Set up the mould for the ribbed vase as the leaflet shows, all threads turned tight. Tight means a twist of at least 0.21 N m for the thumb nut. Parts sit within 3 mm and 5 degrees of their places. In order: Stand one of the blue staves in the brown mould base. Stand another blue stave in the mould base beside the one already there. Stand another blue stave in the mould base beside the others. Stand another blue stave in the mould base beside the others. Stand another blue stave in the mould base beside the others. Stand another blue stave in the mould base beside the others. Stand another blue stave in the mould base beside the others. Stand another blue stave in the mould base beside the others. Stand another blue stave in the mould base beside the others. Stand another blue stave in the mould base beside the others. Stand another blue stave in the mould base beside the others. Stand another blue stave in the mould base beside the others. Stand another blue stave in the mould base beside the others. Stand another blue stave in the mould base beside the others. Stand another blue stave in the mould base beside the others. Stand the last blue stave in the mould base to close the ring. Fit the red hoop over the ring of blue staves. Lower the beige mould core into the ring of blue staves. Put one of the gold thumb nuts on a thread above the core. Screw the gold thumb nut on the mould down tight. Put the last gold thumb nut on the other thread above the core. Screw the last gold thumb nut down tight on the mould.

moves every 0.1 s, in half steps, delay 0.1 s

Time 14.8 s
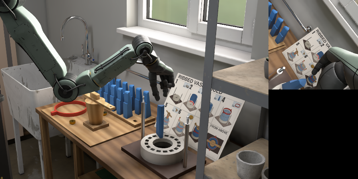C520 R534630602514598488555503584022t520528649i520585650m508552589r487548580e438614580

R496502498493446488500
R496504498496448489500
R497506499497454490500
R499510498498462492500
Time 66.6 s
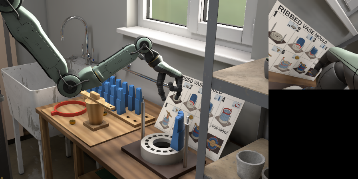C520 R543634610503598483598501522022t519528648i520584650m508553587r487548579e438613591

R458508594524482505500m500500502
R456508595525482506500
R456508595525482506500
R456508595525482506500
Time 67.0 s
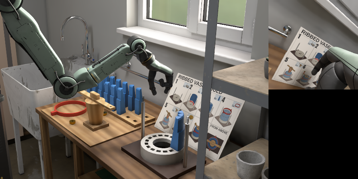C520 R533636632501600501594499535022t519528648i520584650m508553589r487548580e433616593

R458508594526482508500
R458510594524482509500
R459510596524482509500
R459510596525482511500
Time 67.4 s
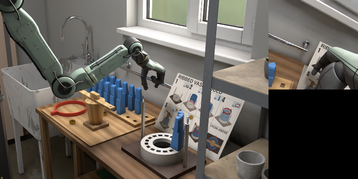C520 R524638654494598517588497548022t519528648i520584650m508553589r487548580e430617596

R461512595523484512500
R462514590520484511500
R469516577518486510500
R474518562516490507500
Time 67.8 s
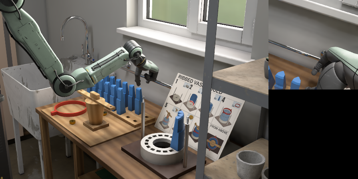C520 R515640675483594531581496558022t519528648i520584650m508553589r487548580e429616600

R482522541510494506500
R490524522506496503500
R498514508
hold
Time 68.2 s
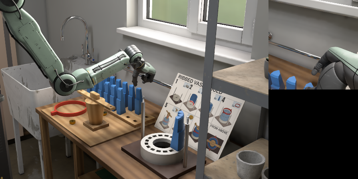C520 R511645683478591536579494562022t519528648i520584650m508553589r487548580e429616601

hold
R502516499501500502500
R502532499t500501500
R500540500t500504500i500496500
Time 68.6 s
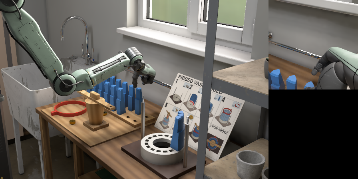C520 R512647683478590537579495562022t519528648i520584650m508553589r487548580e429616601

R500540500
R500536500i500496500
R500528500t500503500i500496500
R500514500i500496500
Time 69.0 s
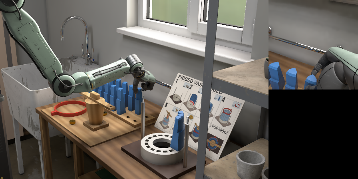C520 R512655683477590537579495562016t519531648i520581650m508553589r487548580e428617601

Rt500503500i500496500
Rt500503500i501496500
Rt500500501i501496500
Rt500502499i500497499
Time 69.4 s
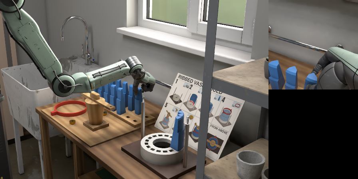C520 R512657683478590537579494562012t520534648i521577650m508553589r487548580e428617600

Rt501510497i501490497m500499497r500500497
Rt502518495i502484495m500500496r500500496
Rt502520494i503482494
Ri503482494m500500496r500500496
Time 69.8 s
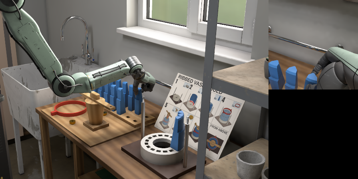C520 R512657683478590537579495562010t520535648i521575650m508553586r487548576e428617600

Rm500500496
R500490500t502519495m500500496r500500497
R500478500m500500496r500501497
R500472500
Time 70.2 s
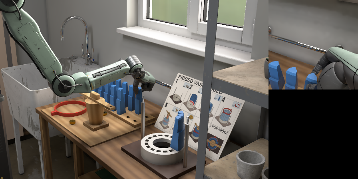C520 R512655683478590537579494561009t519535648i521575650m508553582r487548573e428617601

R501470497m500500497r500501497
R501470495500502500500m500500497r500501497
R503472489500508500500
R506478475500518500500m500501497r500501498
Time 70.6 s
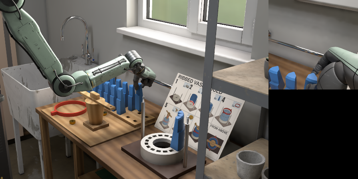C520 R512649683478590537580494560009t519535648i521575650m508553578r487550569e428617601

R512484458500530500500
R515488442500544500500
R518488432500552500500
R521490425498556501500
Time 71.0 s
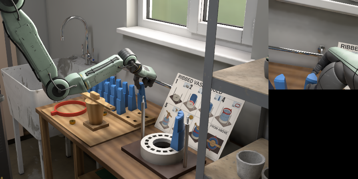C520 R515646672489590542593494537010t519535648i521575650m508554575r487551567e422620597

R523490424498558501500
R523490424499560498500
R523492424499560498500
R522492427498560501500
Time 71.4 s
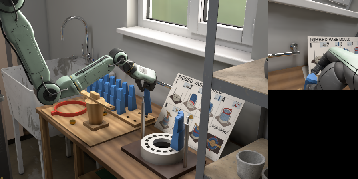C520 R521643655508590543600495493010t519535648i521575650m508554575r487551567e414623593

R522492427498560501500
R524490426497560499500
R524492426497560499500
R525492427498560501500
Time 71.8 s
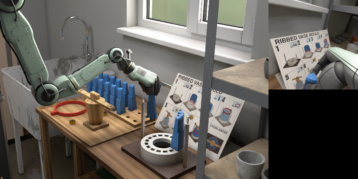C520 R526642638525590535587495450010t519535648i521575650m508554575r487551567e412623592

R523492428498560501500
R520492428497560502500
R517492427497560502500
R514494429497560499500
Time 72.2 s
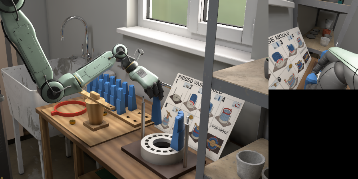C520 R531640622537590521556496417010t519535648i521575650m508554575r487551567e417622595

R510496434497556499500
R507496445498546501500t503519494r500501500
R504498456498538501500
R501500467498528501500
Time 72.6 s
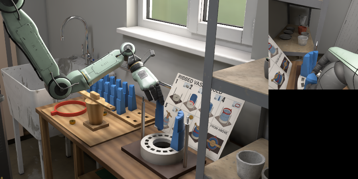C520 R533639607543590505521495402010t519535648i521575650m508554575r487551567e424619598

R500500477498520501500
R500498484498514501500
R500500488498508501500
R500500496500504500500
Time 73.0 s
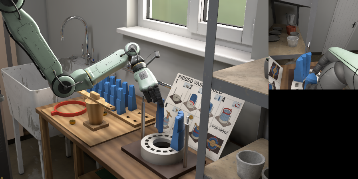C520 R533639602543590498507494400010t520536648i521575650m508554575r487552567e428617599

hold
hold
R500498500
hold
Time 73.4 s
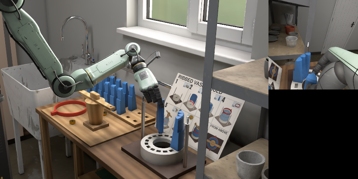C520 R533639602543590497506495400010t520536648i521575650m508554575r487552567e429617599

R500502500
R500506500500502500500
R500508500
R500506500
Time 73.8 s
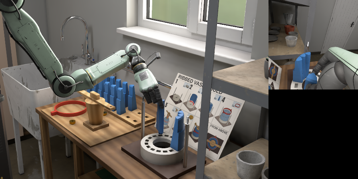C520 R533640602543590497505495400010t520536648i521575650m508554575r487552567e429617599

R500506500
R500506500
R500506500
R498508501
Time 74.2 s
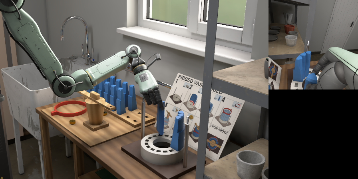C520 R534642602543590497505495400010t520536648i521575650m508554575r487552567e429617599

R498508501
R500508500
hold
hold
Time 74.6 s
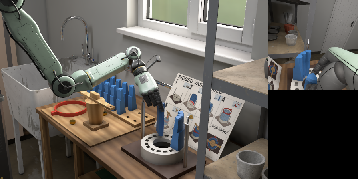C520 R534644602543590497505495400010t520536648i521575650m508554575r487552567e428617599

hold
R498508501
R498516501500502500500t503515496i502486496
R498514501t501505499i501495499
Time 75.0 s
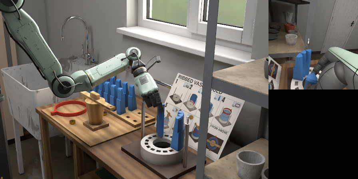C520 R533645602542590497505495400010t520536648i521575650m508554575r487552567e428617599

Rt500499500i500501500
hold
R499500498t500499500
R499488498i500500499
R500472500t500497500i500503500
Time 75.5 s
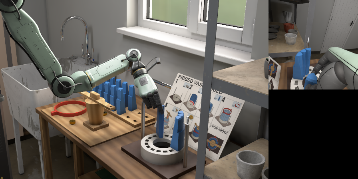C520 R533646602543590497504495400013t520533648i521577650m508554575r487552567e428617599

R500464500t500494500i499507500m500499504r500499503
R500462500501498502500m500498508r500499506
R502464499502488503500t500497500i499504500m500499510r500499506
R502466499500476504500m500499508r500499507
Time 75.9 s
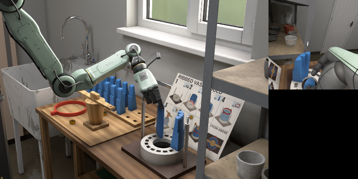C520 R533639602542591497505495400020t520528648i520583650m508553579r487551570e429616599

R501474497498464508500i500501500m500500506r500499506
R501482495497456511500m500500503r500498505
R504488495498448513500m499501502
R504492495496444514500
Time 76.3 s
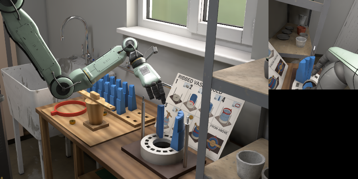C520 R533634602536593507530495405022t520528648i520585650m508552588r487549578e427618596

R503494498495442512500
R502496499493442511500m500500501
R502494499492442510500
R504496500490442511500
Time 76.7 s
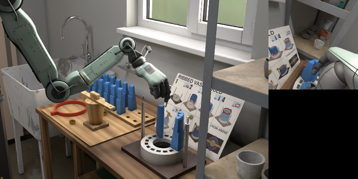C520 R534632602521597516568497427022t520527648i520585650m508552589r487548579e425620591

R504498500489442509500
R503498501488442507500
R501496502488442507500
R501496502487442505500
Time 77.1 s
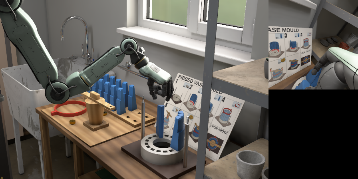C520 R534632602507599513593498464022t520527648i520585650m508552589r487548579e427619587

R501498502486442504500
R501498502488442503500
R501498502487442501500
R501498502486442499500
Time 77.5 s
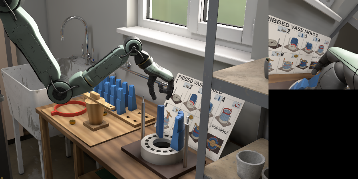C520 R534631602499600504600500508022t520527648i520585650m508552589r487548579e431618584

R498498504486442496500
R498496504486442496500
R498498501487442494500
R498500501489442493500
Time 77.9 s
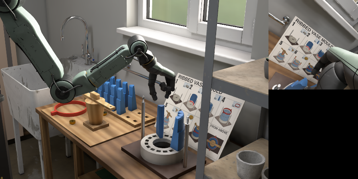C520 R534631602502600493586502550022t520527648i520585650m508552589r487548579e435616582

R497498502489442493500
R498498501489442490500
R496500500491442489500
R495500499493442488500
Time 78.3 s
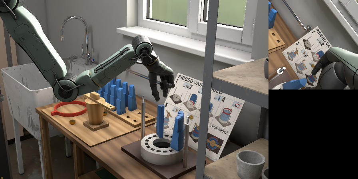C520 R534630602514598487556503583022t520527648i520585650m508552589r487548579e438614581

R496500498493444488500
R498504497495446487500
R499508498497452490500
R497510499498462492500
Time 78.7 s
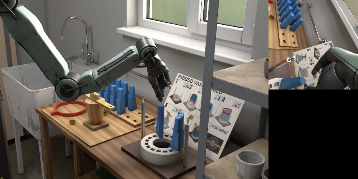C520 R533631602529595491516505599022t520527648i520585650m508552589r487548579e441612578

R497514499499474494500
R499520498500484496500
R500512500
hold
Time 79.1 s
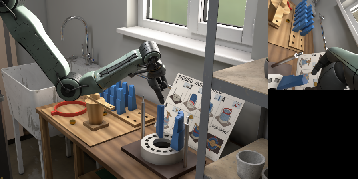C520 R533634602535594496495506600022t520527648i520585650m508552589r487548579e442612577

R500500500
hold
R500502500
R501516502
R499532503501500502500t500501500
R499540503t500504500i500496500
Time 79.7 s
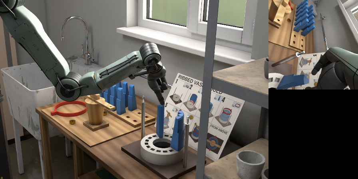C520 R534636602535594497494506600022t520527648i520585650m508552589r487548579e441612577

R500540500
R500534500t500504500i500496500
R498528501t500503500i500496500
R500514500t500503500i500496500
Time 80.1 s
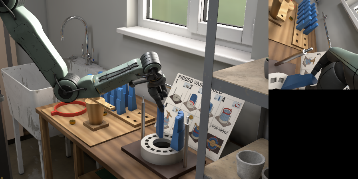C520 R534644602534594497494505600016t520531648i520582650m508552589r487548579e439613577

R500504500t499503500i500496500
Rt499503500i500496500
Rt500501500i501495500
Rt501503499i501497499
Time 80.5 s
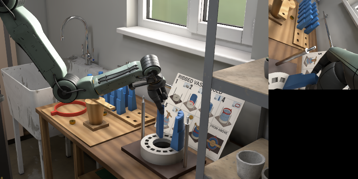C520 R534646602534594497494505600012t519534649i520578650m508552589r487548579e438614577

Rt501511497i501490497m500500497r500501498
Rt502519495i502484495m500500496r500500496
Rt502520494i503482494
Rt502520494i503481494m500500496r500500497
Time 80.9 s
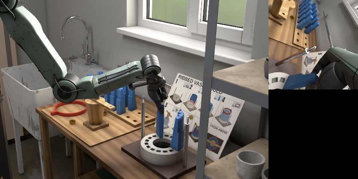C520 R534646602534594497494505600009t520535648i521576650m508553587r487549577e438614578

R500498500m500500496r500500497
R500490500m500500496r500500497
R500478500m500500496r500500497
R500472500m500500496r500501497
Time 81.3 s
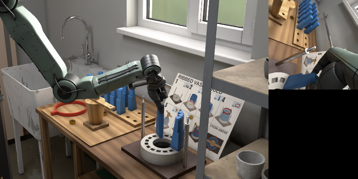C520 R534646602534594497494505600009t520536648i521575650m508553582r487548573e439614577

R500470500
R502470499498504501500m500500497r500501497
R503472498498510501500
R510482497500520500500m500501498r500501498
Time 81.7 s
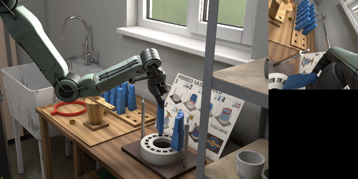C520 R534639602534594496495506600009t520536648i521575650m508553578r487550570e440613578

R518492494500532500500
R525500492500544500500m500501499r499502499
R530502492501554497500
R532504491501558497500
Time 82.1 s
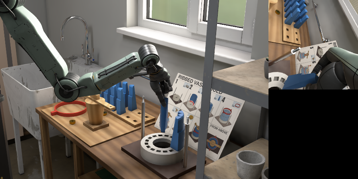C520 R538637600532594488519506598009t520536648i521575650m508554576r486551568e439613578

R533504490499560498500
R533504490499558498500
R532504488499554498500
R527504491499548498500
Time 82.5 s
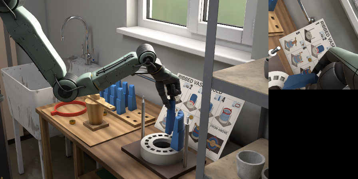C520 R544638597524594476559506580009t520536648i521575650m508554576r486552567e438614581

R524502493499540498500
R516500495499528498500
R511500496499520498500
R508500498499512498500
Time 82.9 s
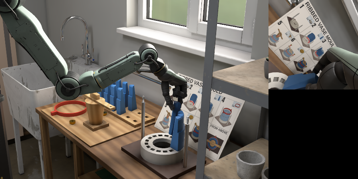C520 R549639595516594470581506559009t520536648i521575650m508554576r486552567e439613584

R504500500499508498500
R502500499
hold
hold
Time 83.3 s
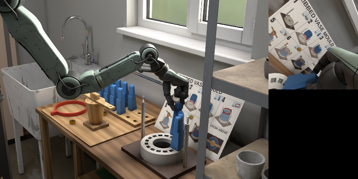C520 R551639595514594468585505553009t520536648i521575650m508554576r486552567e439613585

hold
R499500498500504500500
R501502497500510500500
R502502496501512497500
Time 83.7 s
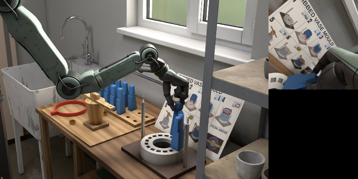C520 R551639594513594468586505551009t520536648i521575650m508554576r486552567e439613585

R503500494501512497500
R501500495499510498500
R501502495499508498500
R501504497500506500500
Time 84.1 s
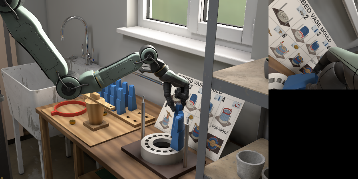C520 R551640593512594467590504544009t520536648i521575650m508554576r486552567e439613586

R502506499
R500506500
R498506501
R498508501
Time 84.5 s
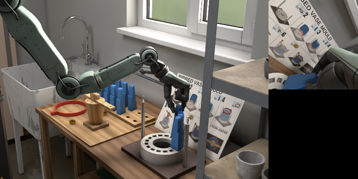C520 R551642593511594467591504542009t520536648i521575650m508554576r486552567e439613586

R500508500
R500510500
R500508500
R500504500
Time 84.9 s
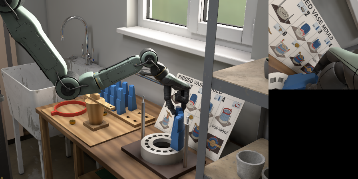C520 R551644593511594467591504542009t520536648i521575650m508554576r486552567e438614586

hold
hold
R498506501
R498512501502500499500t501514496i502486496
R498510501t501505499i501495499
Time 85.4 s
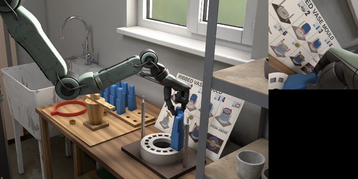C520 R551645593511594467591504542009t520536648i521575650m508554576r486552567e438614586

R500504500t500499500i500501500
hold
Rt500499500
R499488498i500501500
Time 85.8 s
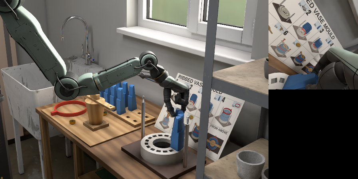C520 R551646593512594468591503542012t520534648i521577650m508554576r486552567e437614585

R499474498t500497500i499502500
R500468500t500494500i499507500m500499503r500498503
R498472501m500497505r501497507
R500484500m500499509r501497508
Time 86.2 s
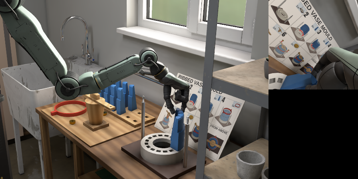C520 R551642593512594468591503542017t519531648i520580650m508554576r486551568e438614585

Rm500499508r500499507
R500500500m500501506r500500505
Rm500500503
R500498500m500500503r500500502
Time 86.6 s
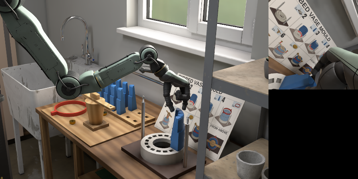C520 R551640593512594468591503542021t519528648i520585650m508552586r486549577e439613586

R500490500m500500503e500490500
R500474500m500501502e498474501
R500462500e498462501
R500464500e498464501
